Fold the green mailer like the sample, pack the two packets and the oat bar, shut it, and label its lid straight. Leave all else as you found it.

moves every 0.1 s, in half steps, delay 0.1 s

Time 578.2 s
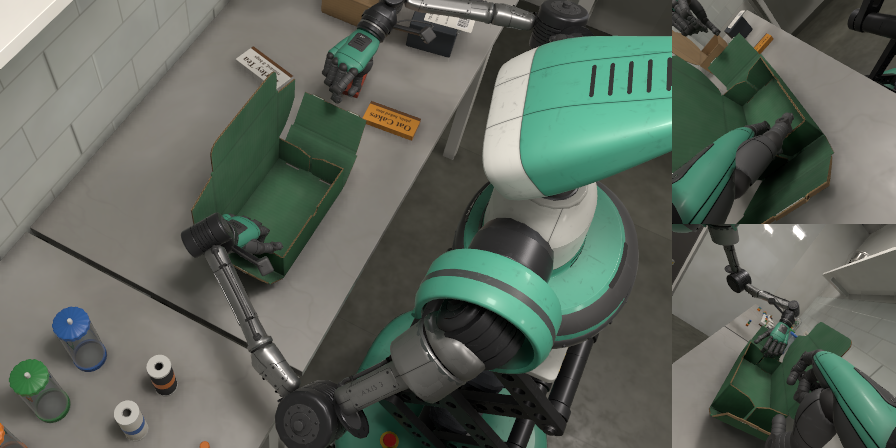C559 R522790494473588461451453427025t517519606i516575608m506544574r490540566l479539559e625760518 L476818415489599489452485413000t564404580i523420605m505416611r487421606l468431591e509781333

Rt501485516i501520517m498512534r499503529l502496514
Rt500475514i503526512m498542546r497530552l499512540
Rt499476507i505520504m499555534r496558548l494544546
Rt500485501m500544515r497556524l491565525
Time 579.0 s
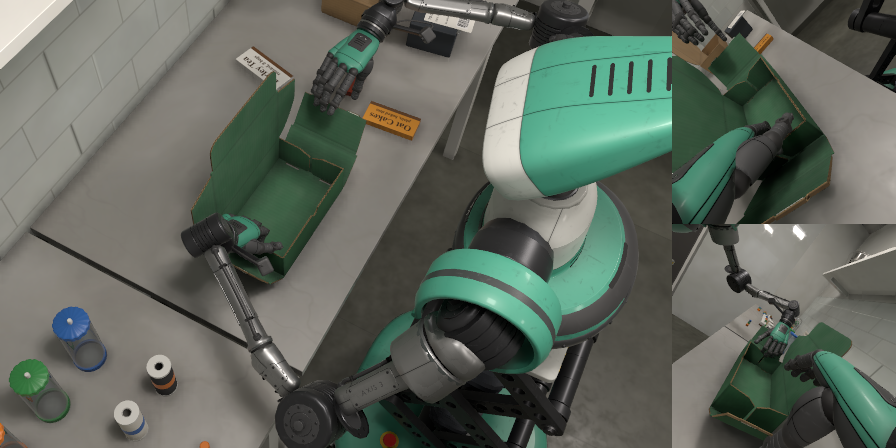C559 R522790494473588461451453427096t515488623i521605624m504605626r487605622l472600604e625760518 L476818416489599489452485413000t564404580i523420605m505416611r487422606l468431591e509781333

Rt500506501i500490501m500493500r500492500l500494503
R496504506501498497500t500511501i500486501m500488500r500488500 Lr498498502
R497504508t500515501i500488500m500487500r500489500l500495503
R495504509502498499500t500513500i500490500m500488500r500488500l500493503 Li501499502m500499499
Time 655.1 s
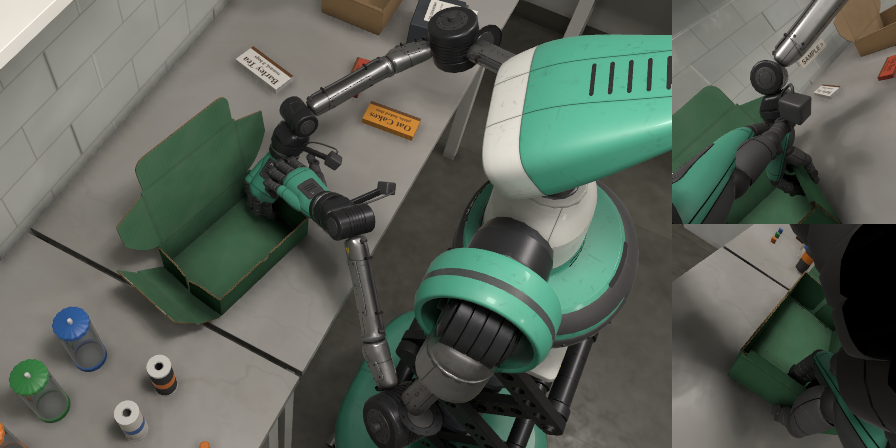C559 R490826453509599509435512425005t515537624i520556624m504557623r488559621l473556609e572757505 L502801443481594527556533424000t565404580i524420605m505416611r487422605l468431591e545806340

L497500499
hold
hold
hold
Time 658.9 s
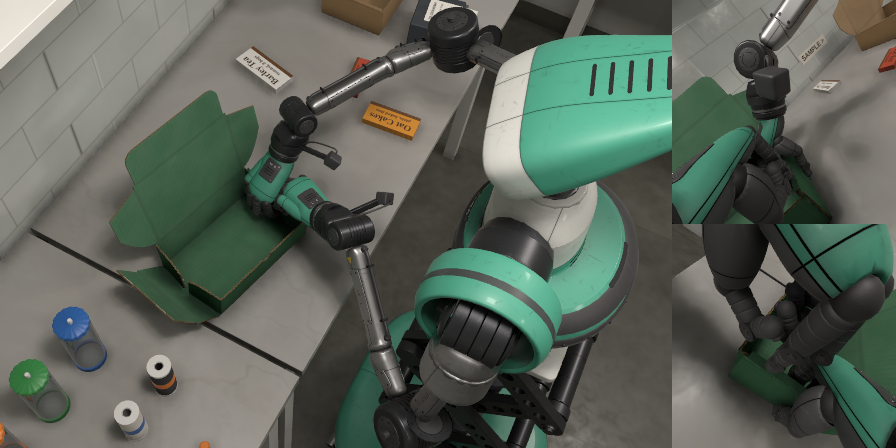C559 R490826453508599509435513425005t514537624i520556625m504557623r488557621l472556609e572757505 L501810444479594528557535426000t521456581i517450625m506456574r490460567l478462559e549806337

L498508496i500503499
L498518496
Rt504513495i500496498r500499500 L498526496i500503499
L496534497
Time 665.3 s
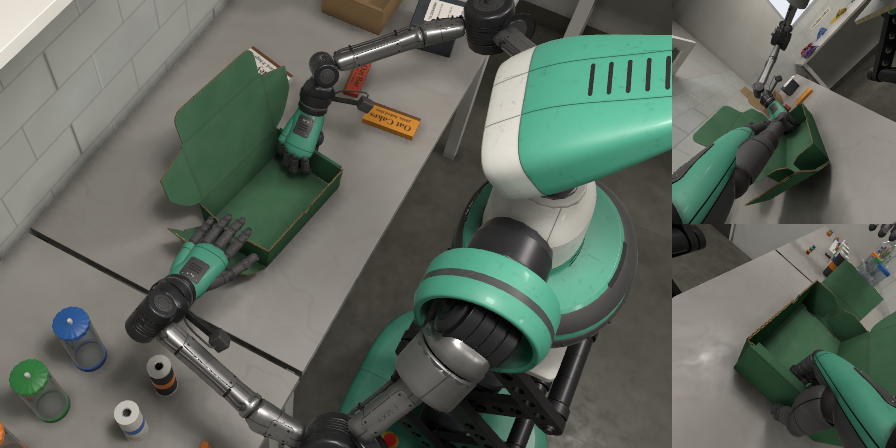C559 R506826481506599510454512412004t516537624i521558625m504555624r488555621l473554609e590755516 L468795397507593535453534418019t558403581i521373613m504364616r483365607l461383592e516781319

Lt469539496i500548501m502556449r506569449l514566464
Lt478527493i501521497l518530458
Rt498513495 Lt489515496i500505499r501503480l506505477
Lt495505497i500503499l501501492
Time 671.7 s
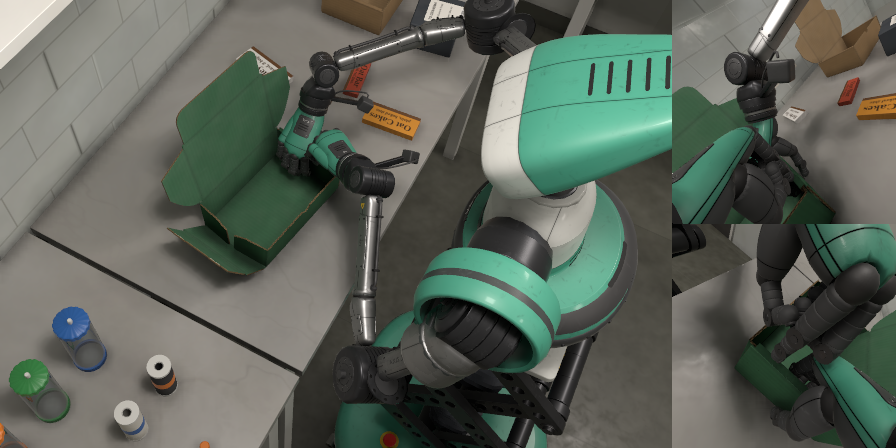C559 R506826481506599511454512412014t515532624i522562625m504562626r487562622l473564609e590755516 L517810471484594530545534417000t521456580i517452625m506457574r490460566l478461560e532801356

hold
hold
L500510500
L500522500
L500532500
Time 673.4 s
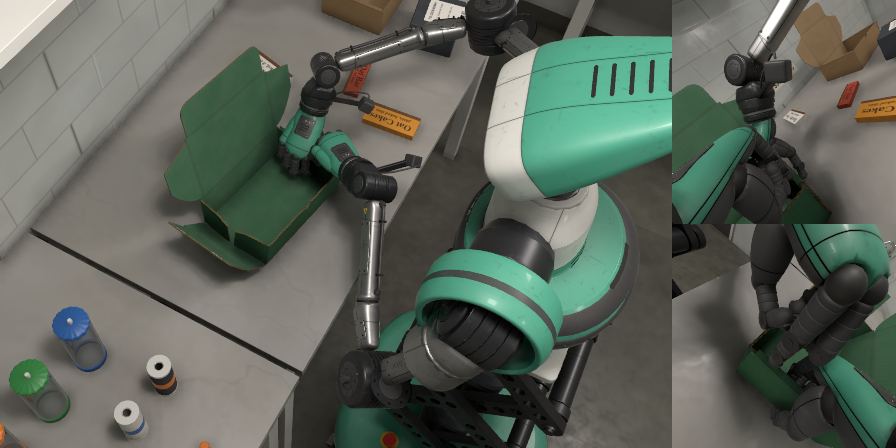C559 R506826481506599511454512412014t515532624i521562625m504562626r487562622l473564609e590755516 L518810472483593533544537418000t521456580i517450625m506457574r490460566l478461560e533802355

L494516501i501505498
L496510500
L498504501
L500498500i500502499
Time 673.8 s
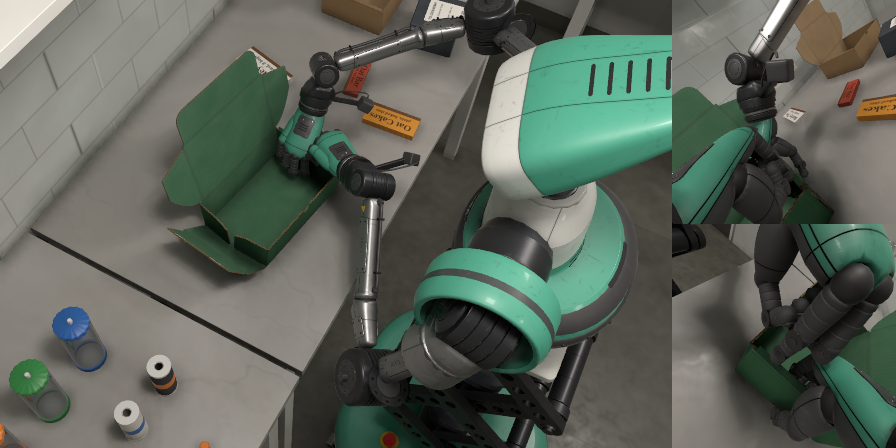C559 R506826481506599511454512412014t515532624i521562625m504562626r487562622l473564609e590755516 L517810472483593531545536418000t521456580i517451625m506457574r490460566l478461560e533802356

L498482496i500502500
L496446487500504500500
Ri501500500 L489418472500512500500
L470424448500524500500e441468460
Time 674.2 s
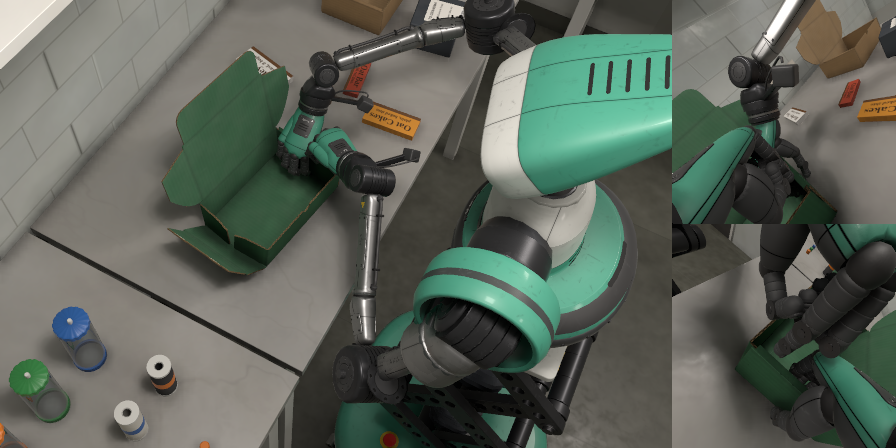C559 R506826481506599511454512412014t515532624i521562625m504562626r487562622l473564609e590755516 L517806471484594530544534417000t521456580i517453624m506457574r490460566l478461560e532801357

L454448429498536501500i500499500
L445462418500542500500
Ri499500500 L441468415500542500500
L435480416501540502500i500502500
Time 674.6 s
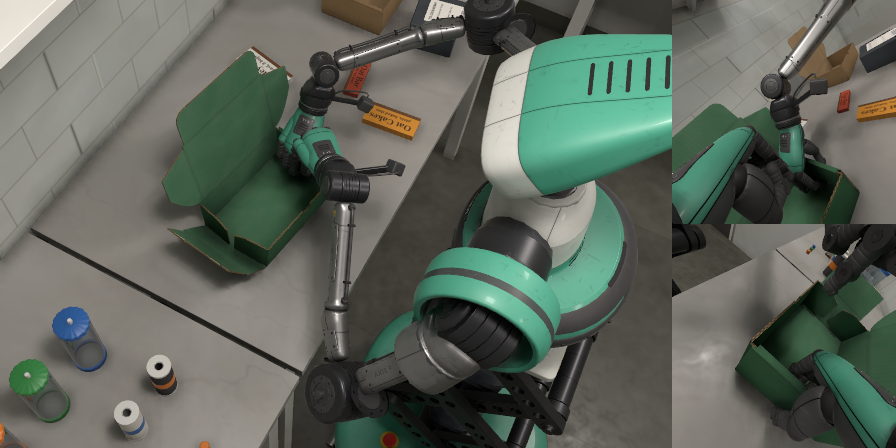C559 R506826481506599511454512412014t515532624i522562625m504561626r487562622l473564609e590755516 L508793456491594533522534409000t521456580i517452624m506457574r490460566l478461560e517791339

L426492416499540503500
L417500416501540502500i500501500
L411502416502540504500i500499501
L412506418502538504500
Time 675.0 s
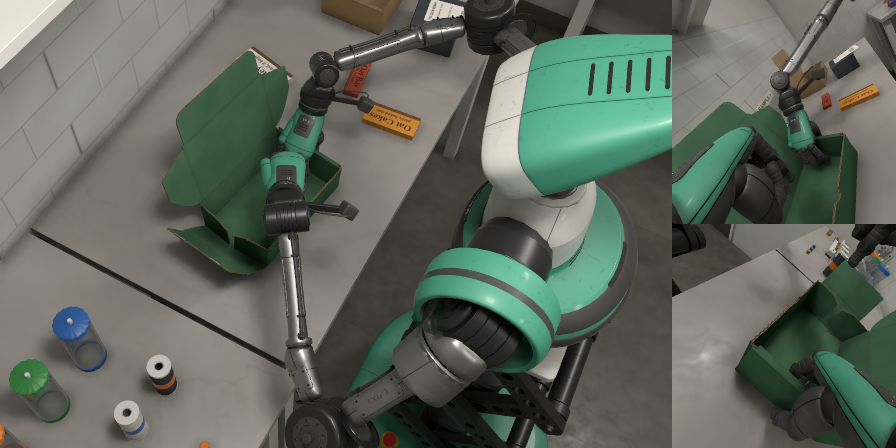C559 R506826481506599511454512412014t515532624i521562625m504561626r487562622l473564609e590755516 L496792442498594534499534406000t521456580i517454624m506457574r490460566l478461560e513782326

L414506419502540504500
R500500500 L416506418500540504500
L414504419501540506500
Ri501500500 L414506419501540506500
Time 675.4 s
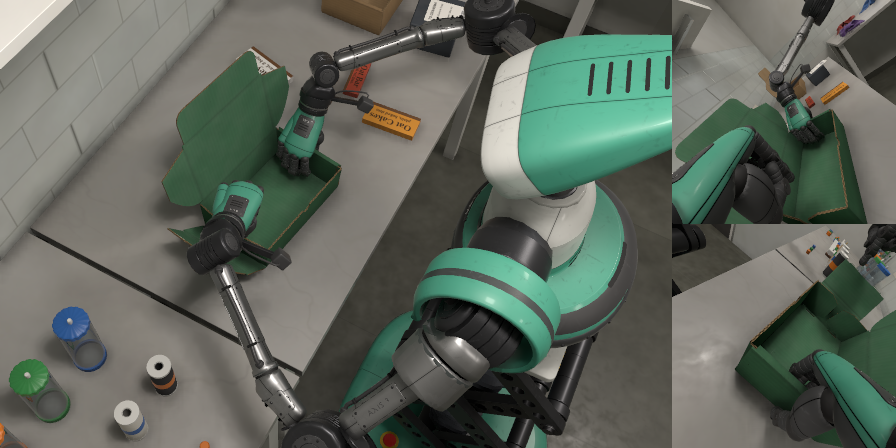C559 R506826481506599511454512412014t515532624i521562625m504561626r487562622l473564609e590755516 L479793425504593535474535410000t521456580i518453624m506457574r490460566l478461560e511776320

L414506419501540506500
L414508419500540504500
L422506426500536504500
L453504454499524503500
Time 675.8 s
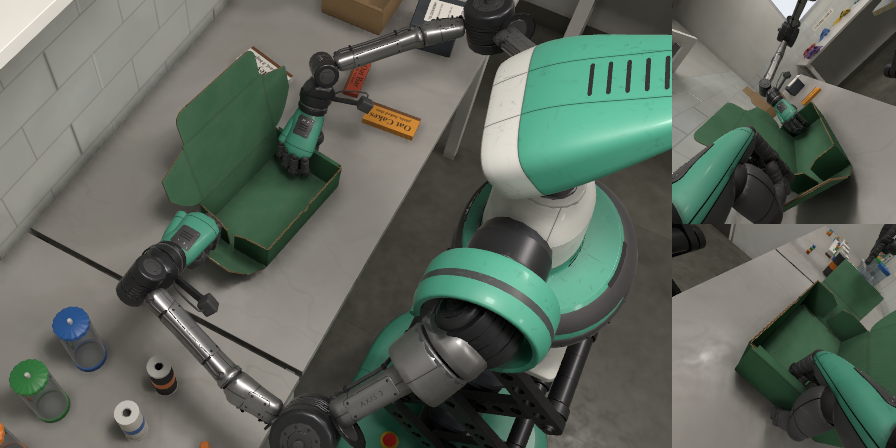C559 R506826481506599511454512412014t515532624i522561625m504561626r487562622l473564609e590755516 L462794409510593535450535421000t521456580i518453624m506457574r490460566l478461560e506772325

Ri499500500
hold
Ri499501500
hold
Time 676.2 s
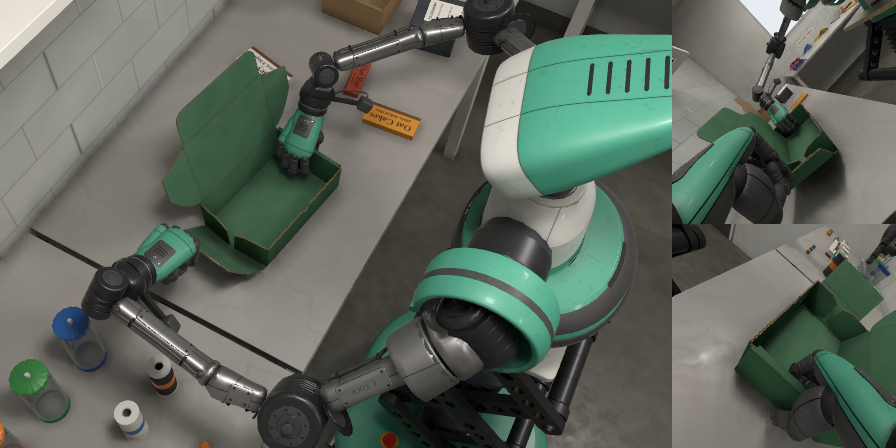C559 R506826481506599511454512412014t515532624i521561625m504561626r487562622l473564609e590755516 L456794403513593534441535427000t521456580i518453624m506457574r490460566l478461560e502769330

hold
Ri501500500 Li499498501
L500500500t500499507i499488503m500500505r500500501
Lt498510531i499471505m499494523r499501516l500502506
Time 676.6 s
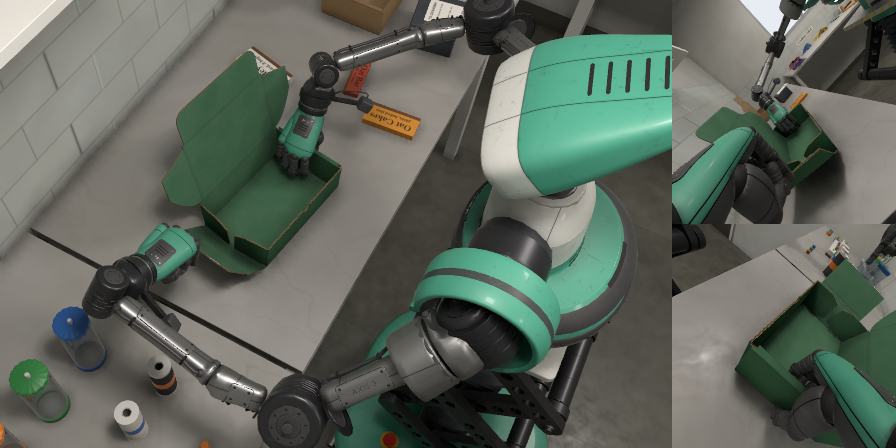C559 R506826481506599511454512412014t515532624i521562625m504561626r487562622l473564609e590755516 L456794403513593534441534427000t521456580i517452625m506457575r490460566l478461560e502769330

Lt495535543i500453502m498471544r498486542l500498529
Lt495553532i503460498m499449543r498456553l496472546
Lt497544513i502472496m501451525r498441537l491444537
Lt499526500i502485496m499470506r499449512l494439511
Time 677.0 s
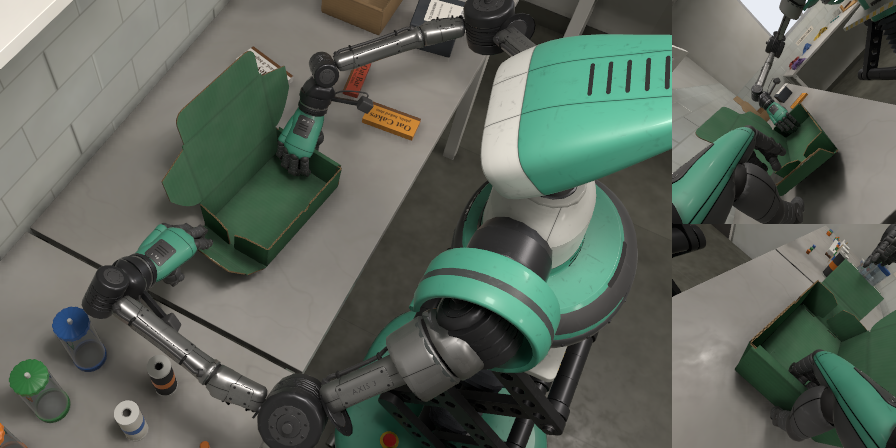C559 R506826481506599511454512412014t515532624i521562625m504561626r487562622l473564609e590755516 L456795403513593533441534427067t516496625i518407627m505420624r488434619l473449602e502769330

Li502490497m499482499r500476500l499466497
Lr500488498l502487495
Lm500494500l502495497
Li501497499l501496497
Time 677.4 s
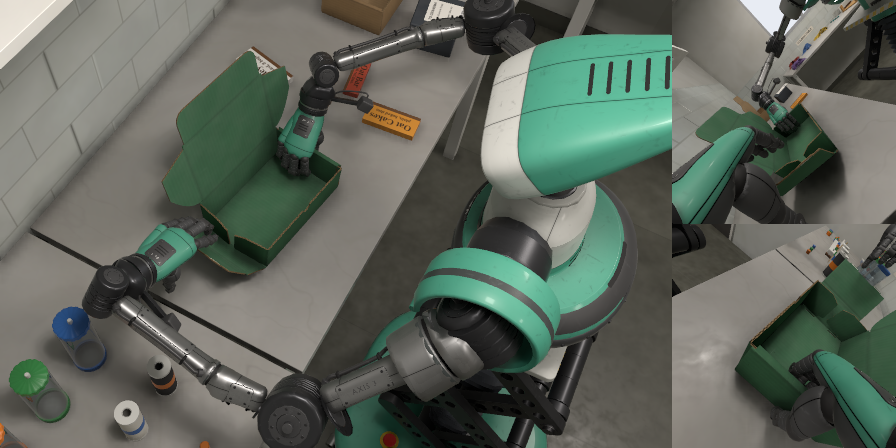C559 R506826481506599511454512412014t515532624i521562625m504561626r487562622l473564609e590755516 L456795403513593533441534427096t516512623i520397625m504395625r487395622l471399604e502769330

hold
Rm500501499
hold
Rm500501500
hold
hold
Ri499500500m500499500
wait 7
Ri501501501
hold
hold
hold
hold
hold
Ri500501500
hold
hold
hold
hold
Ri500501500
hold
hold
hold
hold
hold
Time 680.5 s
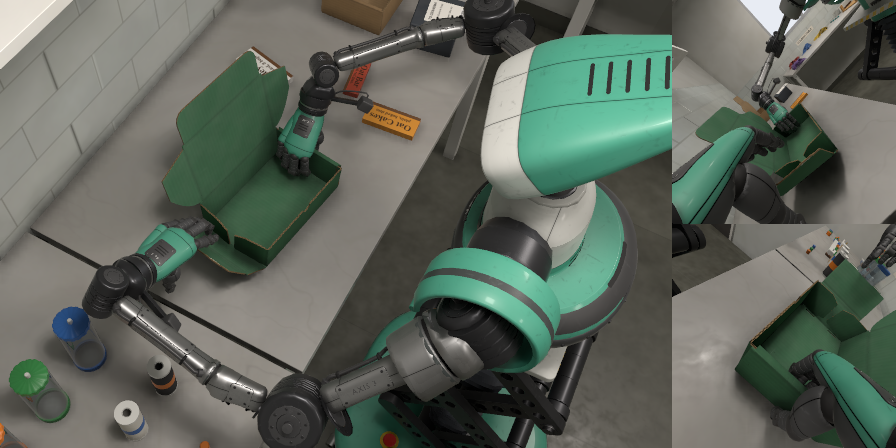C559 R506826481506599511454512412015t515532624i520562625m504562625r487562622l473564609e590755516 L456795403513593533441534427096t516512623i521396625m504394625r487393622l473399604e502769330

hold
hold
hold
hold
hold
hold
hold
hold
hold
hold
hold
hold
hold
hold
hold
hold
hold
hold
Ri499501500
hold
hold
hold
hold
Ri501501500
hold
hold
Ri500500501
Ri500500501
hold
hold
hold
hold
hold
hold
hold
hold
hold
Ri500500499
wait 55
Rt500496500i500504500m500504500r500504500l500504500 L501500502500496500500t499493501i500502500m500503500r500503500l500504502
Rt500495500m500505500r500505500l500505500 L500498504501494497500t499487501i500508500m500508500r500508500l500508504
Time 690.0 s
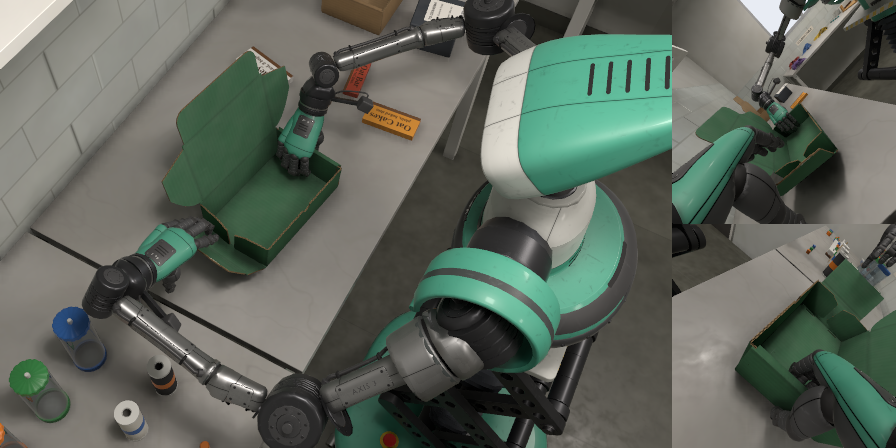C559 R506827481506599511454512412014t515532624i521562625m504562625r487562622l473564609e590755516 L456795403513593533441534427096t516512623i521396625m504394625r487393622l473399604e502769330

R499494503496502502500 L501498506501492497500t500485501i500510500m500512500r500511500l500512504
R500486504493506503500i500502500 L499498507501492497500t500488500i500508499m500512500r500511500l500511503
R500462504488514508500 L501500506501492497500t500488500i500509499m500512500r500511500l500510501
R502436504486520509500 L501498506500492496500t500486500i500512500m500512500r500511500l500511500
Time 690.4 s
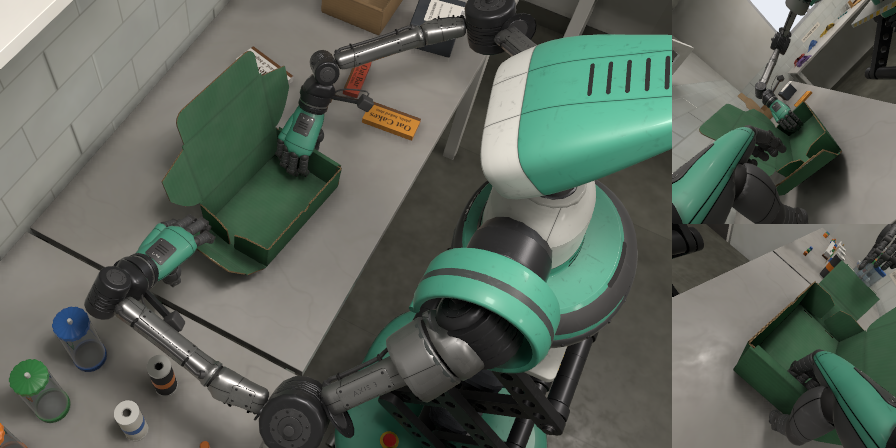C559 R506825481505600507451509413024t515528624i521566625m504566625r487567622l473569609e593755517 L456794404512593534446535423071t515495624i521409625m504408625r487406622l473414609e503770329

R502420504488518508500 L503498505500492496500t500487500i500512500m500512500r500511500l500511500
R504422503493510503500e524470513 L501498506501492497500t500489500i500512500m500512500r500512500l500511500
R511442510496506502500 L501500506501492497500t500491500i500512500m500512500r500512500l500510500
R521466521 L499498507501494497500t500491500i500512500m500512500r500512500l500505500
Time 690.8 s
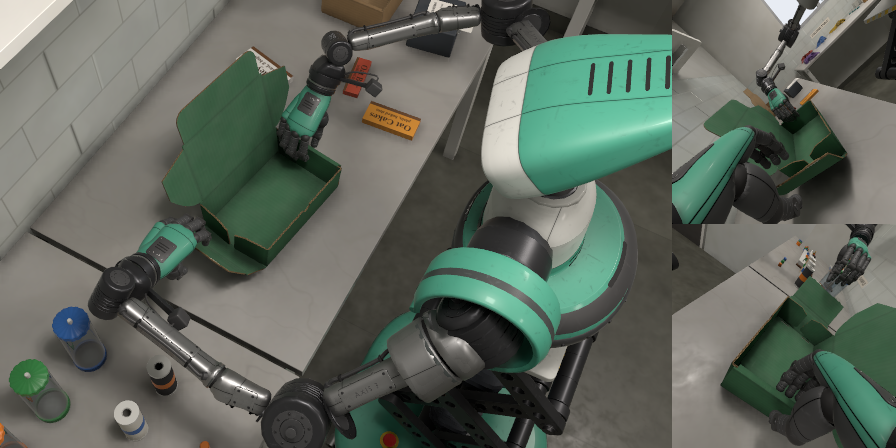C559 R506812482501600500443501418024t515528624i521566625m504566625r487567622l473569609e598751519 L456794406513593535451537421044t515481624i521422625m504421625r488419622l473426609e504771328

R520494519499504498500 L499498507500494496500t500499500i500501500m500501500l500499500
R509508509 L502498508501492497500t501486496i500507498m500504498r500508500l500501500
R501518502 L502498508501492497500t500497500i500504500m500505500r500504500
R500520500i500500501 L501500506501492497500t501492498i500506499m500504499r500503500
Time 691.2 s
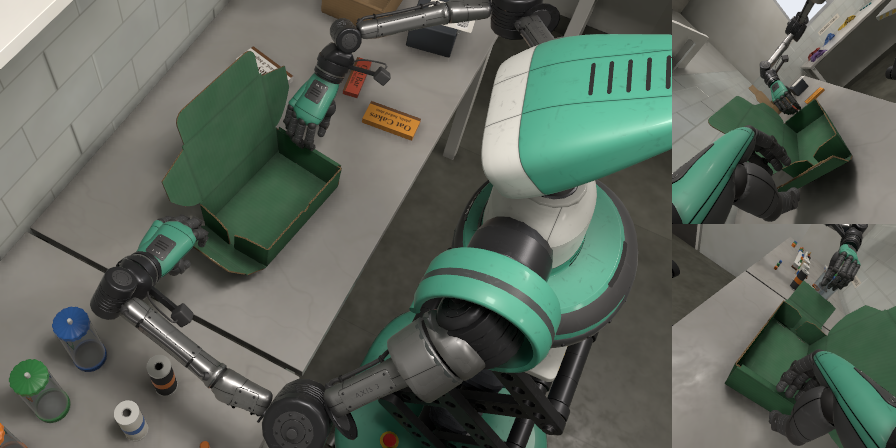C559 R509808485501600500440500420024t515527624i521566625m504566625r487567622l473569609e602749520 L456794407513592536456538419027t515472624i521431625m504429625r488432622l472430609e504771328

Rm500501501 L498498505500492496500t502482493i500511497m500506498
L497500508498492496500t500503500i500499500m500499500
Ri500504502m500502502 L498500510498492496500t500497499i500502500m500502500
Rm500503502 L500500509501492497500t498513505i500494503m500499502
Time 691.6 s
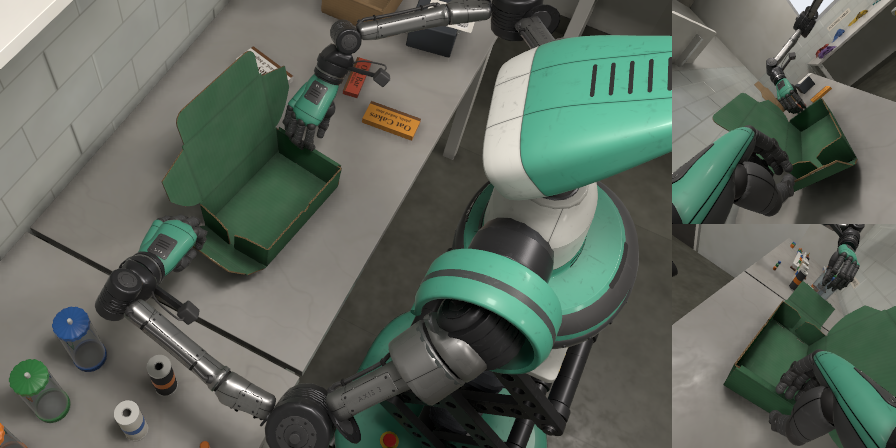C559 R509808484500600499440499420022t515527624i521563624m504565624r487567622l473569609e602750520 L456794408513592537461539417005t517459620i521441623m504436624r488435622l472432609e505772327

Ri500505502 L499500507501492497500t500501501i500500501m500500501
Rm500503501 L497500508501492497500t499507502i500497501
Ri500506501m500504501 L498500510500492496500t500504501
L497502508500492496500
